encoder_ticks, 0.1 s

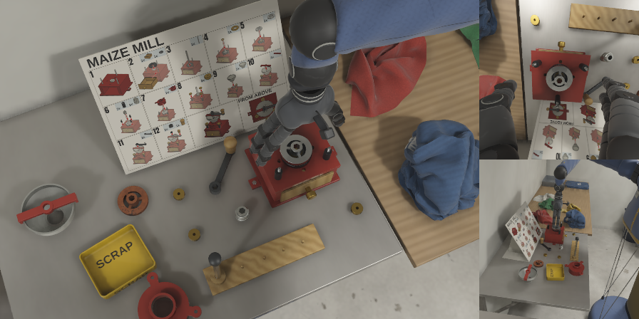R joints 104 50 -115 122 -73 1 76, 628 -281 167, -1 0 -100, 10 99 0, 152, tips 0 -91 177, 15 91 178, -15 91 178. Torso joints 765. Base. Camera 249 66 1213, 35 -19 -92, -50 -86 -1
3236,2619,737,3436,1212,2055,2907,152,0,-91,177,15,91,178,-15,91,178,765,0,0,2048

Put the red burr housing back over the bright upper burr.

3250,2614,726,3441,1218,2061,2915,142,0,-79,177,15,78,178,-15,78,178,768,0,0,2048
